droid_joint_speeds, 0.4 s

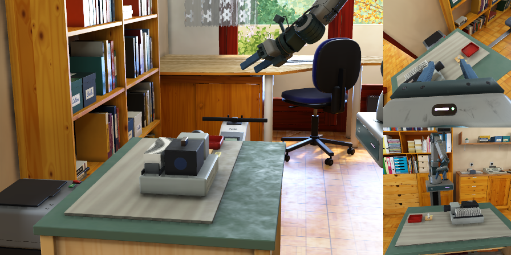R joints -5 3 10 138 -103 36 -32, 523 -8 1070, 74 -39 -55, -59 -78 -23, 65. Torso joints 512. Camera 578 1829 1317, 7 -97 -23, -100 -7 -1

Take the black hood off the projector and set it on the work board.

[-0.14, 0.49, 0.10, -0.39, -0.03, 0.01, -0.22, 0.41, 0.000]
